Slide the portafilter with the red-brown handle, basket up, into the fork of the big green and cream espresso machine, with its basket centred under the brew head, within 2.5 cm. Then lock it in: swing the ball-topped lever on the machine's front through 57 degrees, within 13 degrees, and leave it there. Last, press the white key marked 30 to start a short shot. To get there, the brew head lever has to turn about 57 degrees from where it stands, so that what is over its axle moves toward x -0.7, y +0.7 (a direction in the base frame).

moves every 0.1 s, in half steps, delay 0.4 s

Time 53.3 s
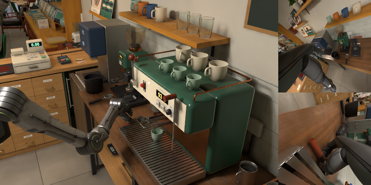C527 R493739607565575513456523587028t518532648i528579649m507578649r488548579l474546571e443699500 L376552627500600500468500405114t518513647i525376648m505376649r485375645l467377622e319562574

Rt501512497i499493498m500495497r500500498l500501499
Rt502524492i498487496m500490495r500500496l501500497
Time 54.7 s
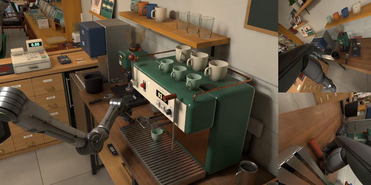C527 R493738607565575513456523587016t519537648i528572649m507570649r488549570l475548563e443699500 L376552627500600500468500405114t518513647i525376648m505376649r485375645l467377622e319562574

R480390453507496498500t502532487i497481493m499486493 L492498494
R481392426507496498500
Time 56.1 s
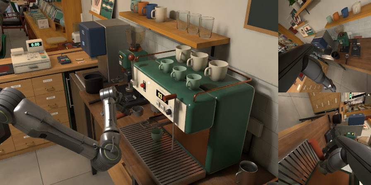C527 R487696568566571522454516587015t519538647i530573649m507569648r488551567l474550561e469683458 L376552627500600500468500405114t518513647i525376648m505376649r485375645l467377622e319562574

R513488412490506503500
R530504430488506506500
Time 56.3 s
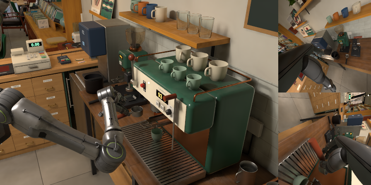C527 R486691558567571522454516587015t519538647i530573649m507569648r488551567l474550561e475672446 L376552627500600500468500405114t518513647i525376648m505376649r485375645l467377622e319562574

R541516456490504507500
R545516484
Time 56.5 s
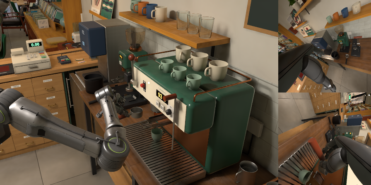C527 R486688549567571521454518587015t519538647i530573649m507569648r488551567l474550561e480659436 L376552627500600500468500405114t518513647i525376648m505376649r485375645l467377622e319562574

R536508502
hold
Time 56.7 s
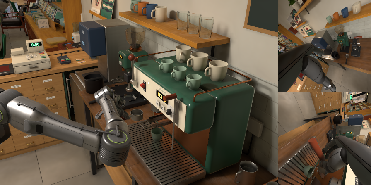C527 R487687541567572518455520587015t519538647i530573649m507569648r488551567l474550561e482645428 L376552627500600500468500405114t518513647i525376648m505376649r485375645l467377622e319562574

R506496502i495480493
hold
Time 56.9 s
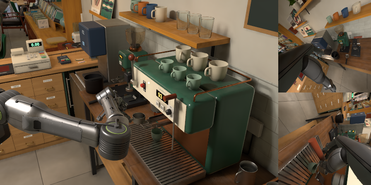C527 R490689537566574515456522587015t519538647i530573649m507569648r488551567l474550561e482636425 L376552627500600500468500405114t518513647i525376648m505376649r485375645l467377622e319562574

hold
hold
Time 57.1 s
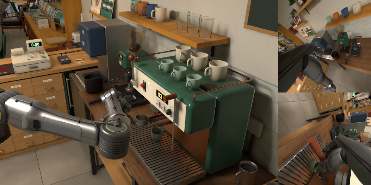C527 R494690537565575514456522587015t519538647i530573649m507569648r488551567l474550561e482636425 L376552627500600500468500405114t518513647i525376648m505376649r485375645l467377622e319562574

hold
hold
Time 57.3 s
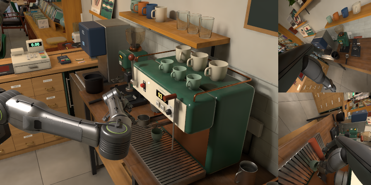C527 R495691537565575513456522587015t519538647i529573650m507569648r488551567l474550561e482637425 L376552627500600500468500405114t518513647i525376648m505376649r485375645l467377622e319562574

R512498507501500496500
R528500513502500494500
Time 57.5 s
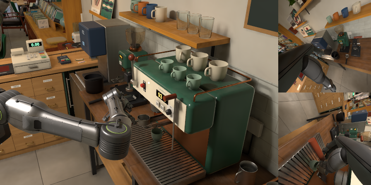C527 R495690537565575513456522587015t519538647i528573650m507569648r488551567l474550561e482637425 L376552627500600500468500405114t518513647i525376648m505376649r485375645l467377622e319562574

R540502520503502492500t501531488i497479492m500488495
R544504521503502492500
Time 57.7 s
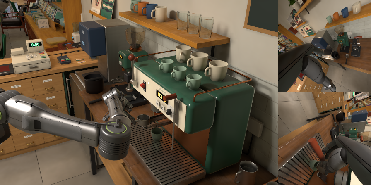C527 R495690537565575513456522587015t519538647i528573650m507569648r488551567l474550561e482637425 L376552627500600500468500405114t518513647i525376648m505376649r485375645l467377622e319562574

R542506521
R538504519504500495500
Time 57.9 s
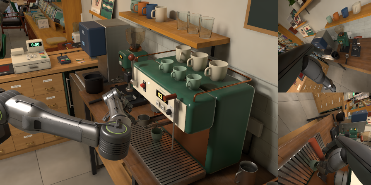C527 R496691537565575513456522587015t519538647i528573650m507569648r488551567l474550561e482638425 L376552627500600500468500405114t518513647i525376648m505376649r485375645l467377622e319562574

R532504517
R529502514
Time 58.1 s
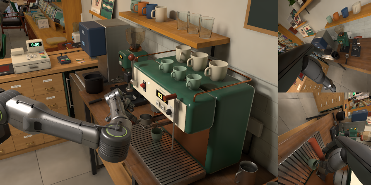C527 R499691539567573514457523587015t519538647i529573650m507569649r488551567l474550561e482641426 L376552627500600500468500405114t518513647i525376648m505376649r485375645l467377622e319562574

R526504512
R523506510
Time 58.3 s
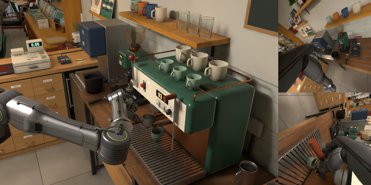C527 R503692541568572514458523588015t519538647i530572650m508570649r488551567l474550561e482645428 L376552627500600500468500405114t518513647i525376648m505376649r485375645l467377622e319562574

R518506509
R514510508t502524492i496485495m499490496
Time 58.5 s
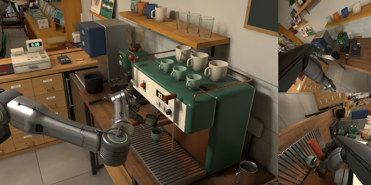C527 R507693543568571515458522588015t518538647i530572650m508570649r488551567l474550561e481648429 L376552627500600500468500405114t518513647i525376648m505376649r485375645l467377622e319562574

R508506503t500508498i498495499m500497499
Rt499500500i500501500m500501500
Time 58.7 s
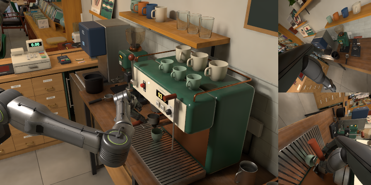C527 R509694544569571515458522588015t518538647i530572650m508570649r488551567l474550561e481650431 L376552627500600500468500405114t518513647i525376648m505376649r485375645l467377622e319562574

Rt499500500
Rm500502500
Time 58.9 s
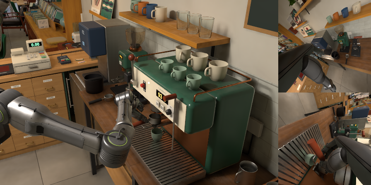C527 R512694545569571515458522588015t518538648i530572650m508570649r488551567l474550561e481652432 L376552627500600500468500405114t518513647i525376648m505376649r485375645l467377622e319562574

Rt500500499i500501499
R498498499t500498499i500503500m500503500
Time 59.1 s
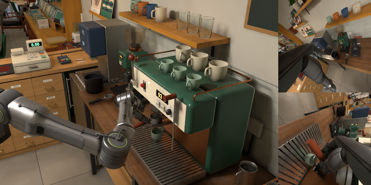C527 R513696546569571515458522588016t519537648i529573650m508569649r488551567l474550561e481654433 L376552627500600500468500405114t518513647i525376648m505376649r485375645l467377622e319562574

Rt500494499i500508499m500509500r500498503l501498502
Rt499493500i499506500r500497504l501497504
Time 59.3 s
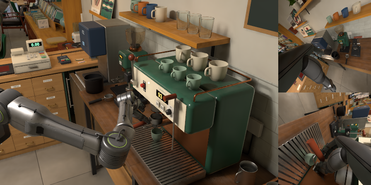C527 R513695546569571515458522588019t519536648i530574650m508571649r488551567l474550561e481654433 L376552627500600500468500405114t518513647i525376648m505376649r485375645l467377622e319562574

Rt500497500i499506500r500498507l501498507
R496498499t500501500l500499505
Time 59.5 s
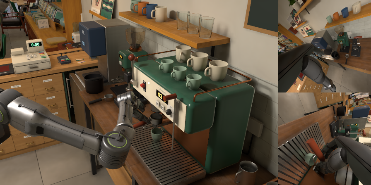C527 R513696546569571515458522588020t519535648i530574650m508572649r488551567l474550561e481654433 L376552627500600500468500405114t518513647i525376648m505376649r485375645l467377622e319562574

Ri499504500l501499503
Rr500500502l501499503
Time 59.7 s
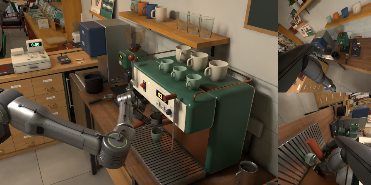C527 R513696546569571515458522588025t518533647i529576649m508575649r488550567l474549561e481654433 L376552627500600500468500405114t518513647i525376648m505376649r485375645l467377622e319562574

Rt500500501i500503501r500500502
Rr500500502l500500502
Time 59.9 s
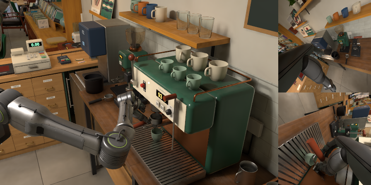C527 R513696546569571515458522588033t518529647i528579649m508580649r488548572l474547565e481654433 L376552627500600500468500405114t518513647i525376648m505376649r485375645l467377622e319562574

Ri501502501r500500502
Rr500500502
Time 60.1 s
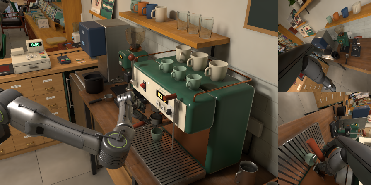C527 R513696546569571515458522588032t518531647i528580649m508581649r488548574l474547568e481654433 L376552627500600500468500405114t518513647i525376648m505376649r485375645l467377622e319562574

R492490494t500498500i501505501m499502500
R480474490i501506501
R465450484
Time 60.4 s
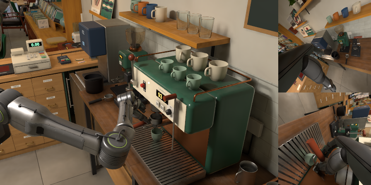C527 R513696546569571515458522588032t518531648i527580649m508581649r488548577l474546570e481654433 L376552627500600500468500405114t518513647i525376648m505376649r485375645l467377622e319562574

R447424478i501501500
R433404482504504495500t500497500i500500499m500503500
R424390498508508489500t500494500i500503499m500506500
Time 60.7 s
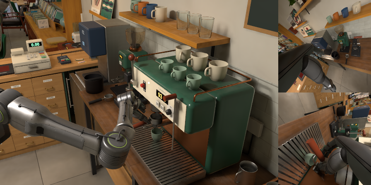C527 R513695546569571515458522588033t518530648i528581649m508581649r488548578l474546570e481654433 L376552627500600500468500405114t518513647i525376648m505376649r485375645l467377622e319562574

R424384518516514482500t500491500i500506500m500509500
R427382538524516478500
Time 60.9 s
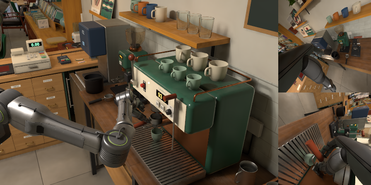C527 R511693545569571515458522588037t518529648i528586650m507582649r488548578l474546570e482650432 L376552627500600500468500405114t518513647i525376648m505376649r485375645l467377622e319562574

R434384548531520476500
R439388554534520475500t500499500
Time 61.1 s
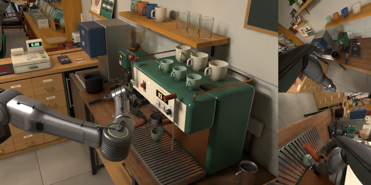C527 R506685543569570515459522588038t518528648i529585650m507583649r488548578l474546570e483640430 L376552627500600500468500405114t518513647i525376648m505376649r485375645l467377622e319562574

R444388555536522475500
R445390556539522474500
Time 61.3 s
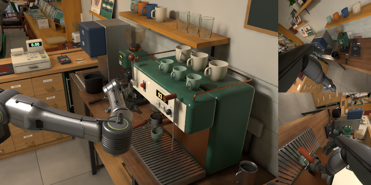C527 R499676544573567515462521590048t518523648i529589649m507589649r488548578l474546570e484635431 L376552627500600500468500405114t518513647i525376648m505376649r485375645l467377622e319562574

R447390558539524474500
R448392556538524476500
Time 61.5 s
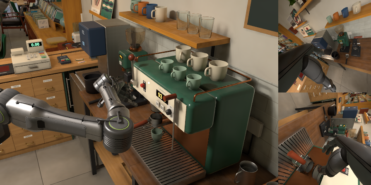C527 R494666548578560516468515594054t518520648i529591649m507592649r488548578l474546570e485639436 L376552627500600500468500405114t518513647i525376648m505376649r485375645l467377622e319562574

R452390557536526479500
R454388558536526479500
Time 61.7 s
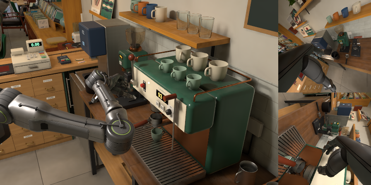C527 R490656553583553518475508596054t518520648i529591650m507592649r488548578l474546570e484649446 L376552627500600500468500405114t518513647i525376648m505376649r485375645l467377622e319562574

R461388558537528480500
R473388560534530481500
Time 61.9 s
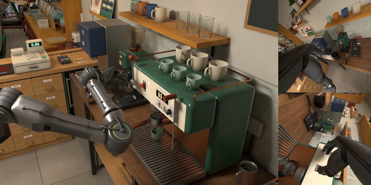C527 R486647558587545518481498598054t518520648i529591650m507592649r488548578l474546570e482660460 L376552627500600500468500405114t518513647i525376648m505376649r485375645l467377622e319562574

R495402554530530483500
R529432542522524487500
